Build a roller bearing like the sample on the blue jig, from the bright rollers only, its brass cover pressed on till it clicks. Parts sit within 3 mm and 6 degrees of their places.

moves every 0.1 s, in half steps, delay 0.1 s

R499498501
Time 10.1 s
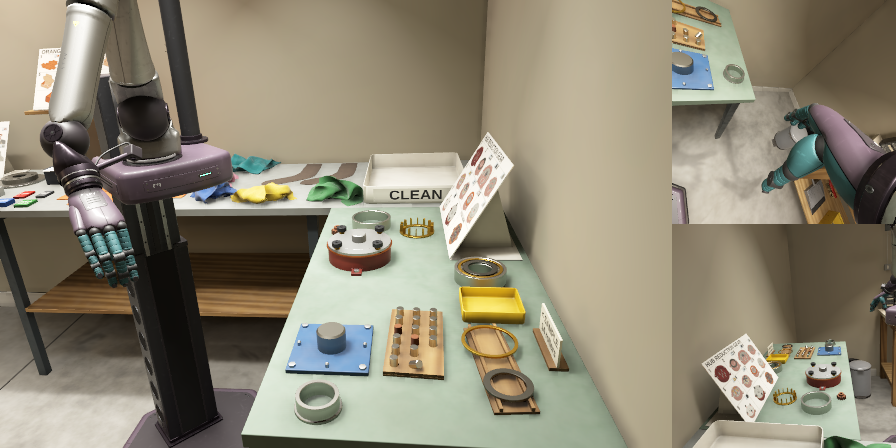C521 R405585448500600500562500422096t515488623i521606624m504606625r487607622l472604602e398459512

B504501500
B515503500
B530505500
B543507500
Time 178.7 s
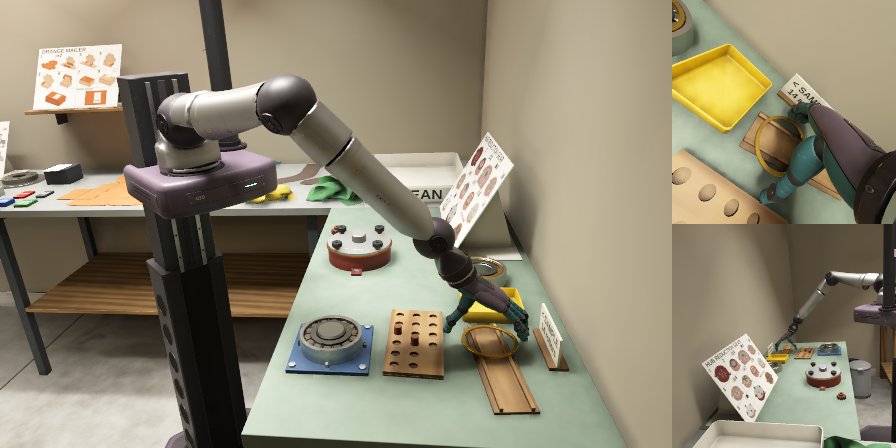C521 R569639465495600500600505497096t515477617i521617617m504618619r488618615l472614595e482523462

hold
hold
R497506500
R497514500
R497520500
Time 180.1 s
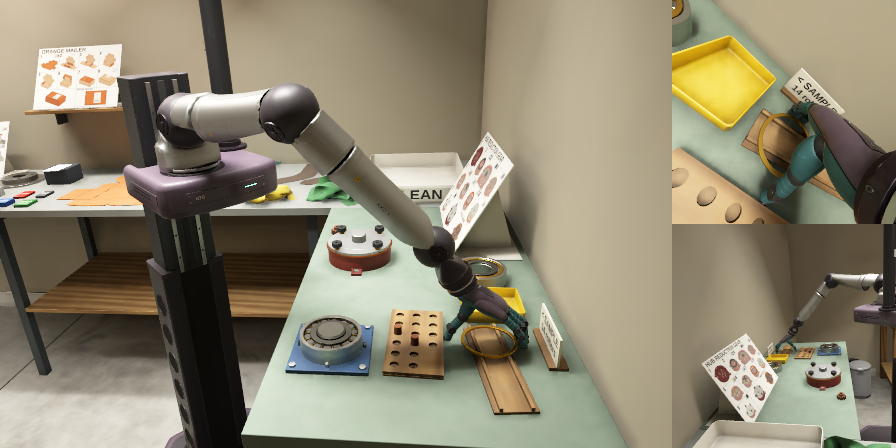C521 R569643464495600500600505497096t514478618i521617617m504618619r488618615l472614595e483526463

Rt497504502
Rt498509504
Rt498510503
Rt496510503
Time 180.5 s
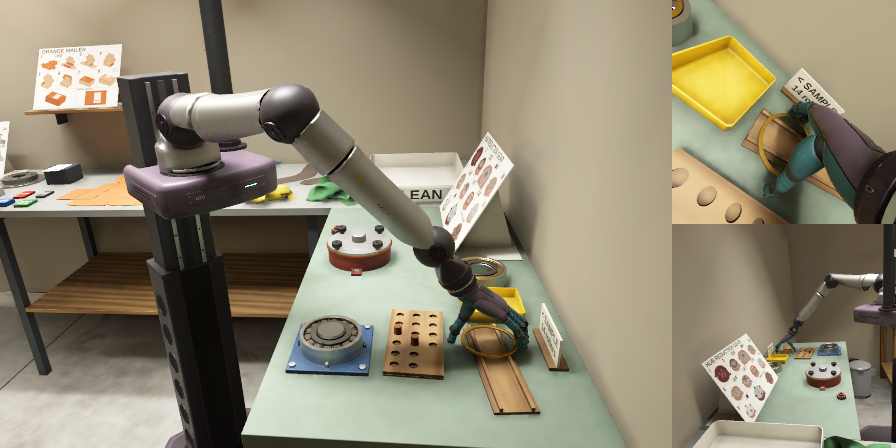C521 R569643464495600500600505497096t511487622i521617617m504618619r488618615l472614595e483526463

Rt495511502
Rt497511502
Rt499510502
Rt499510502
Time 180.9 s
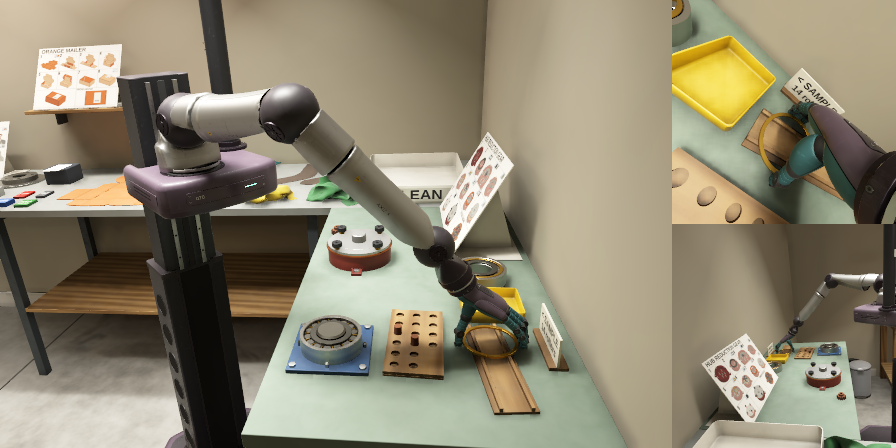C521 R569643464495600500600505497096t507499624i521617617m504619618r488618615l472614595e483526463

Rt499510502
Rt499510502
R496496501t499510502m500497501
R493486501
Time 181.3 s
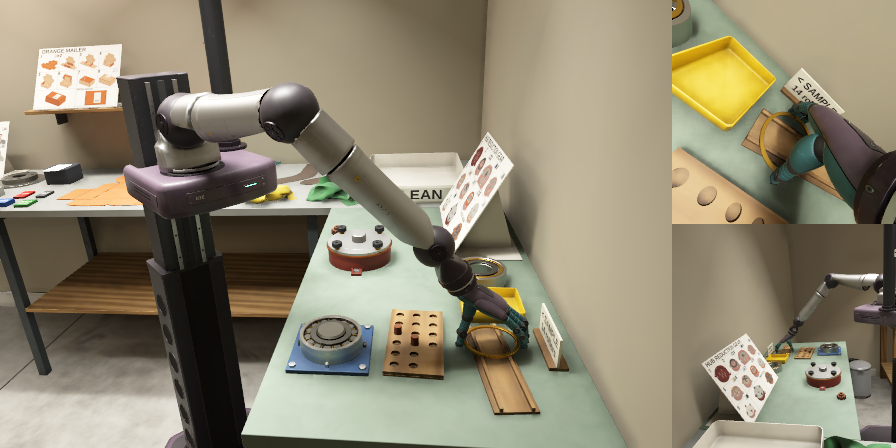C521 R569643465495600500600505497096t506500625i522619616m504620618r488618615l472614595e483526463

R484476501
R456464504
R422458506
R394460509
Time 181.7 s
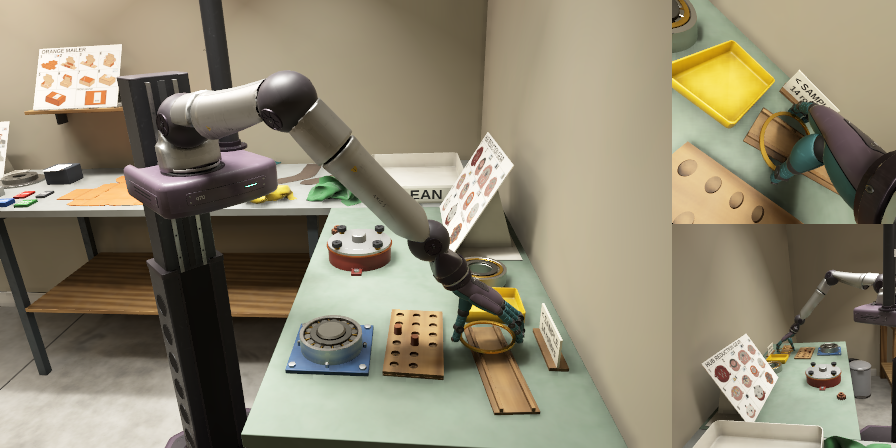C521 R565639465495600500600505497096t505501625i522619616m504621618r488619615l472614595e482521463

R380466511
R374472511
R371476511
R370480513e484436527
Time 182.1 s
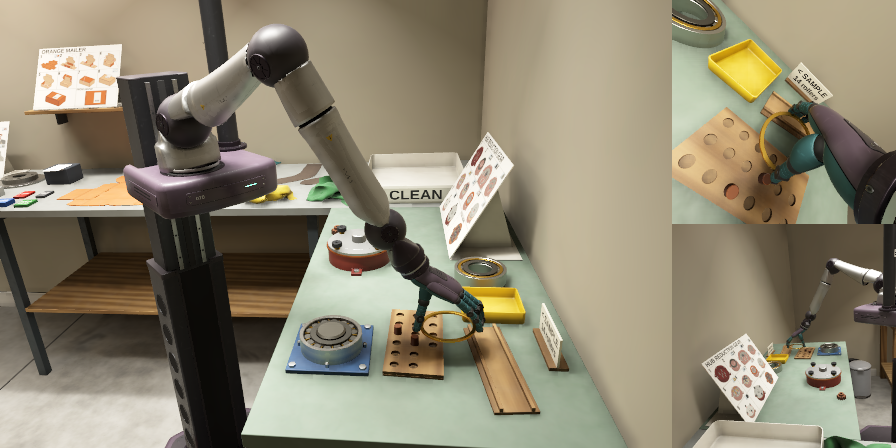C521 R545633466496600500600504497096t505502625i522619616m504621618r488619615l472614595e479504467

R370482513
R370482513
R371482511
R371482509
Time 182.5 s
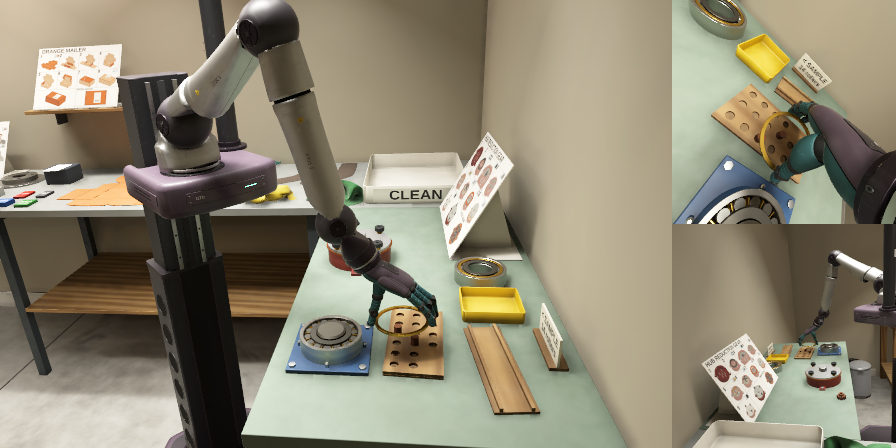C521 R523630468496600500600504497096t505502625i522619616m504621618r488619615l472614595e476493471

R373482507
R375488504
R384494502
R408506500
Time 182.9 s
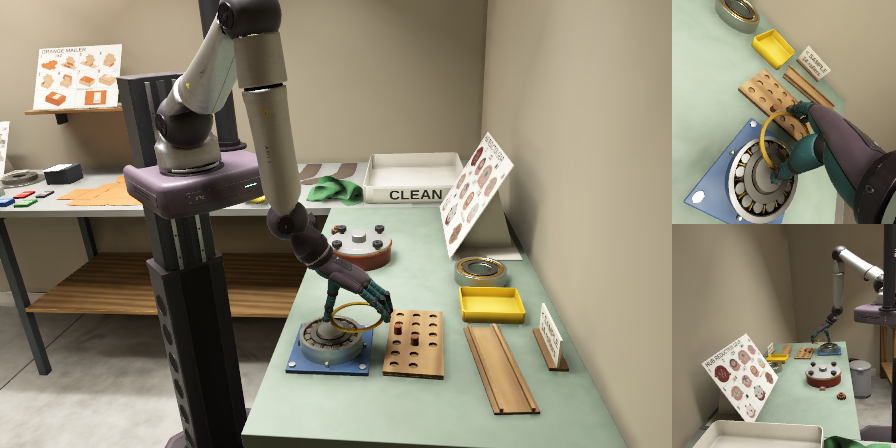C521 R501628469495600500600505497096t505502625i522619616m504621618r488619615l472614595e470487470

R435514499
R465516501
R482514501
R493508501
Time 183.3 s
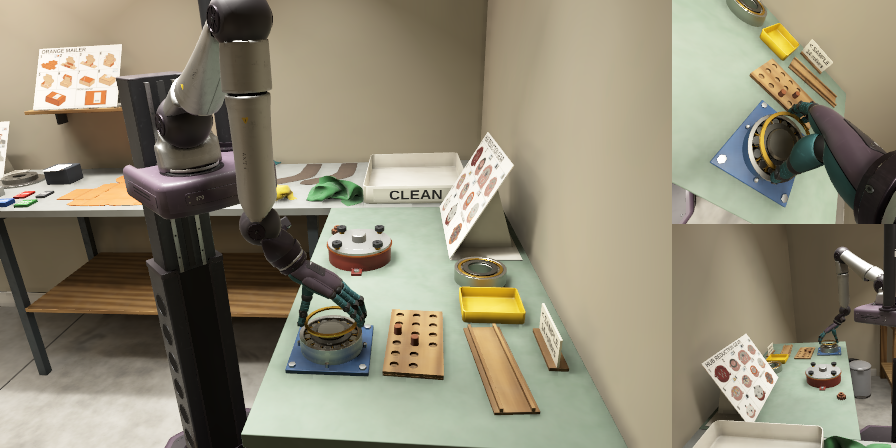C521 R490630469495600500600505497096t505502625i522619616m504621618r488619615l472614595e466489466

hold
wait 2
R497504500
R497508500
R497514500
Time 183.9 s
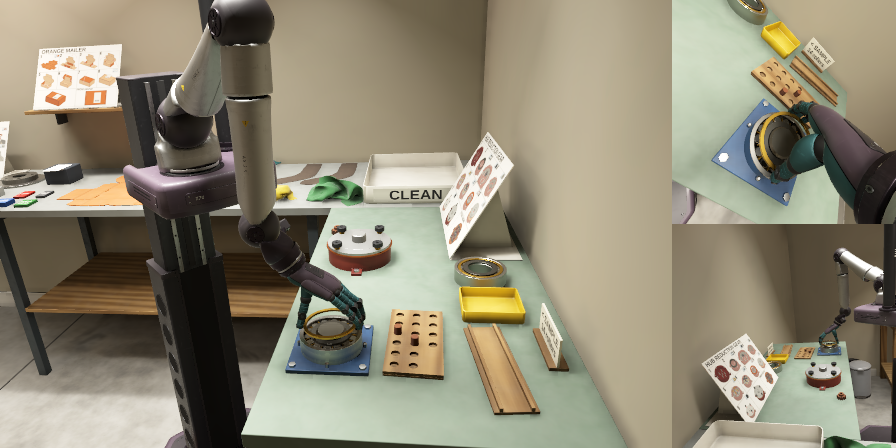C521 R490631469495600500600505497096t505502625i522619616m504621618r488619615l472614595e467490465

R497514500
hold
hold
hold
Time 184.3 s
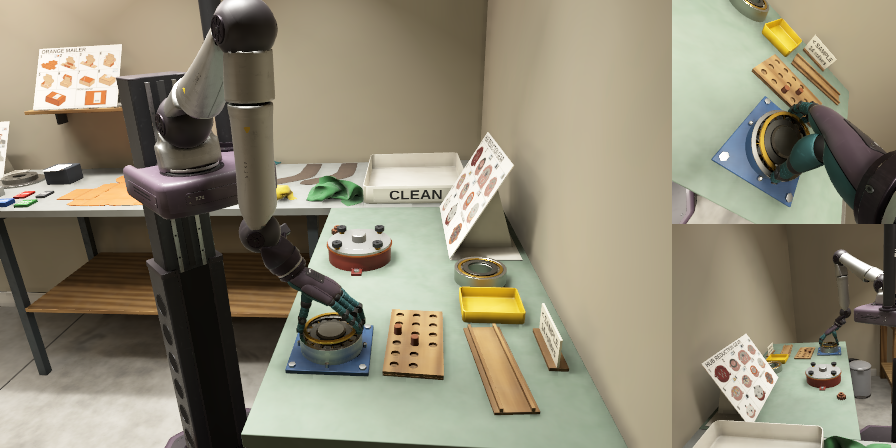C521 R490633469495600500600505497096t505502625i522619616m504621618r488619615l472614595e468493464

Rt500507501i500498501m500497501
Rt500502500i500499500m500499500
Rt500499500i500501499m500501499r500501499l500501499
Rt500497499i500503497m500503497r500504497l500503497
Rt500495499i500506496m500505496r500506496l499505495
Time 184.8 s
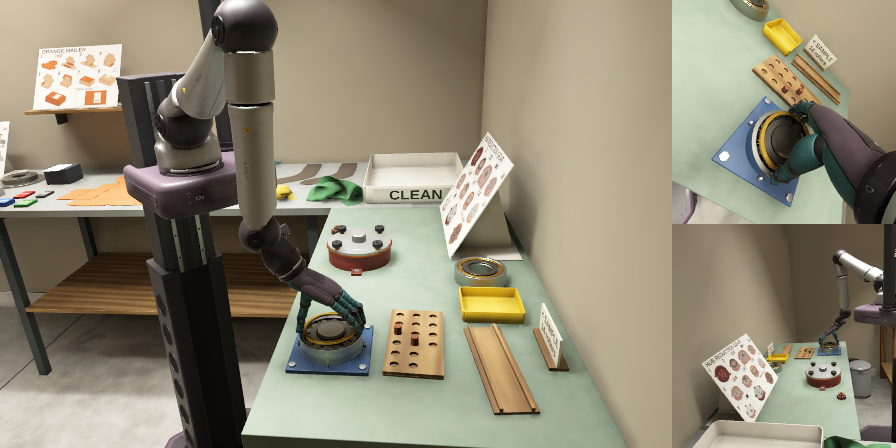C521 R490633469495600500600505497096t505500625i522620615m504622617r488619615l472615594e468493464

Rt503482494i500508494m500507494r500507494l498507493
Rt506476490i499503498m500502498r500502498l499503498
Rt507480491i499497502m500496502r500498501l501499502
Rt505489494i500494504m500494504
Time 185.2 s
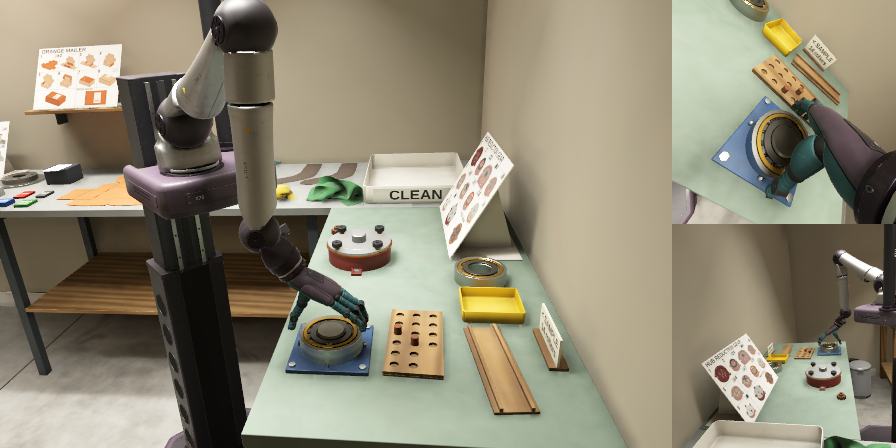C521 R490633469495600500600505497096t510480618i521626611m504627612r488625610l470621588e468493464

Rt504496497l501498502
Rt502498499r500499501
hold
hold
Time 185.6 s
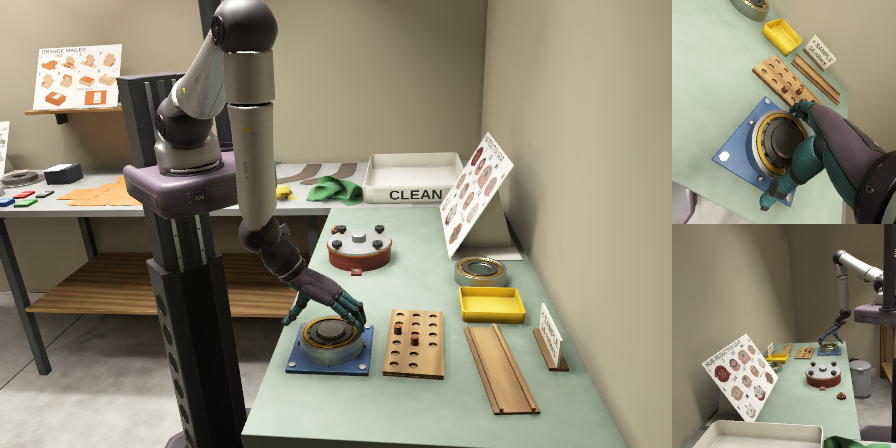C521 R490633469495600500600505497096t515473614i521621614m504622616r488622612l472617592e468493464

R497492500
R500486500
R509484497500500494500
R517486492500500489500
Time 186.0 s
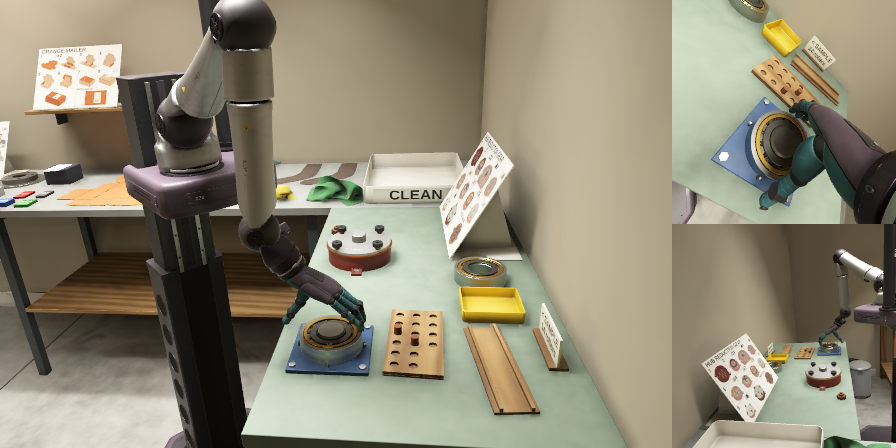C521 R490632469495600500600505497096t515473614i521621614m504621616r488622612l472617592e467492464

R518492490
R513496493
hold
R500498500
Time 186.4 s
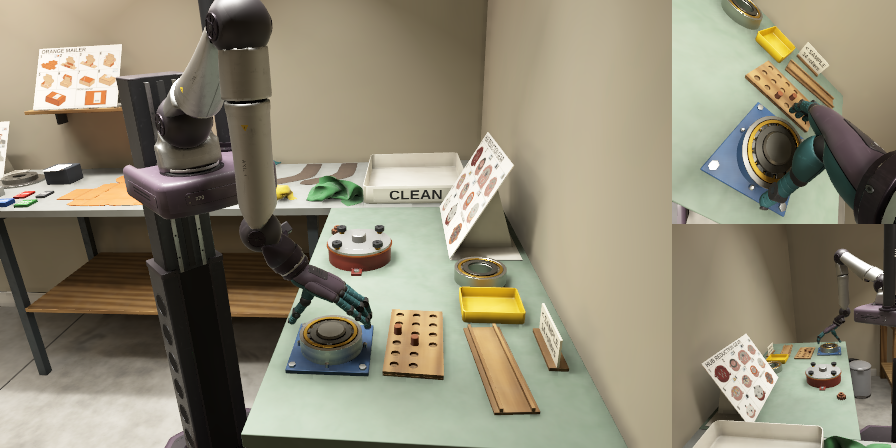C521 R493631467500600500600500497096t515473614i521621614m504621616r488622612l472617592e466491463

hold
hold
Rt500506505i500490508m500488508r500487508l500488509
Rt500511507
Ri500486508m500487507r500487507l500489508
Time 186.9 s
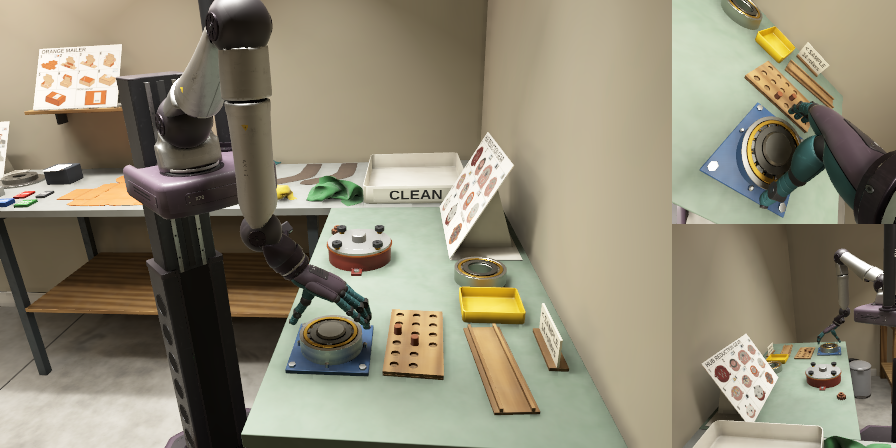C521 R493631467500600500600500497096t515476617i522617619m504615620r488615617l472610599e466491463

Rt501507503i500482505m500487503r500488503l500495503
Rt500514504m500488502r500489502l500495503
Rt500509503i500499501m500499501r500495500l500498501
Rt500521505i499496502m500499501r500498500l500498501
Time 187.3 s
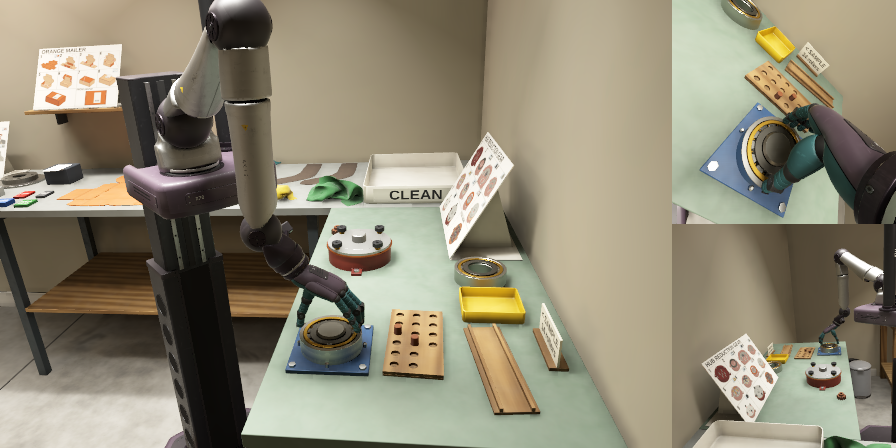C521 R493631467500600500600500497093t515492624i521599625m504600626r488600622l472599605e466491463

Rt500502501i500497500m500496500r500497500l500498501
Rt500501500i500498500m500496500r500497500l500499501
Rt500497498i500502498m500497499l500499501
Rt500507501i500499500m500498500
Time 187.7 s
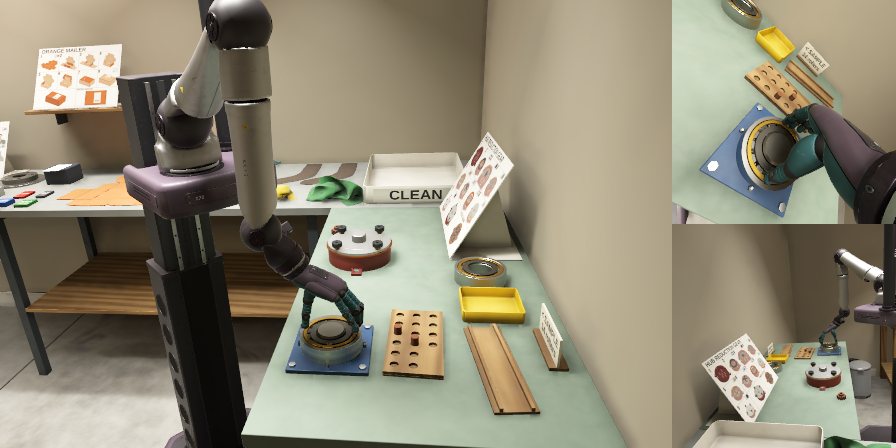C521 R493631467500600500600500497085t515497625i521597626m504598626r488597621l472598606e466491463

Rt501524501i499488502m500493500
Rt500498500i500499500m499500500
Rt500491498i500503499m500502500
R499502499
